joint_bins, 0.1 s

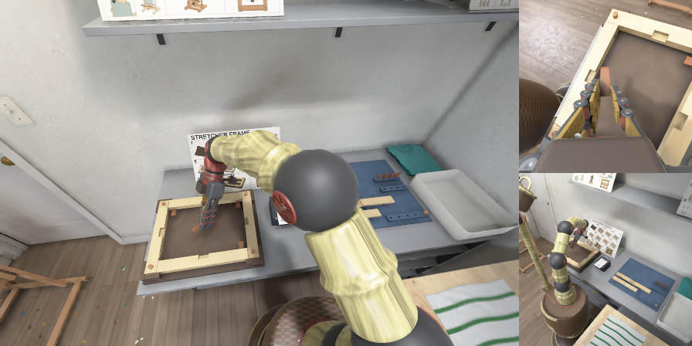R joints -33 6 42 77 29 72 -105, 402 391 962, -43 27 -86, 77 60 -20, 19. Torso joints 126. Base. Camera 55 194 1615, 66 -1 -75, -1 -100 0

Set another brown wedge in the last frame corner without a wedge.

117 139 125 117 122 131 113 0 128 128 128 128
